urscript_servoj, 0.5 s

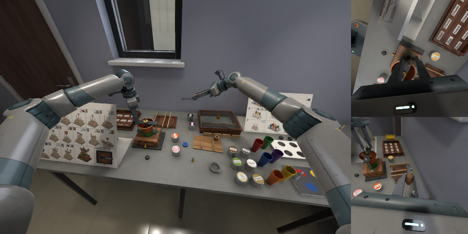R joints 84 26 -75 60 -66 54 -44, 854 -51 270, 32 75 -57, 92 -39 0, 27. L joints 86 44 -79 88 87 -98 167, 672 306 184, 0 0 -100, 83 55 0, 38. Torso joints 704. Base. Camera 143 9 642, 78 8 -62, 10 -100 0
servoj([1.4589, 0.4561, -1.3046, 1.0525, -1.1545, 0.9359, -0.7758]) # right
rq_move(201) # right
servoj([1.5023, 0.7606, -1.3852, 1.5276, 1.5140, -1.7061, 2.9171]) # left
rq_move(179) # left
set_torso([0.704])
set_base([0.000, 0.000, 0.0000])

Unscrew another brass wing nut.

servoj([1.4617, 0.4565, -1.3037, 1.0530, -1.1534, 0.9374, -0.7742]) # right
rq_move(255) # right
servoj([1.5189, 0.7592, -1.4044, 1.5248, 1.5242, -1.7012, 1.9750]) # left
set_torso([0.702])
set_base([0.000, 0.000, 0.0002])
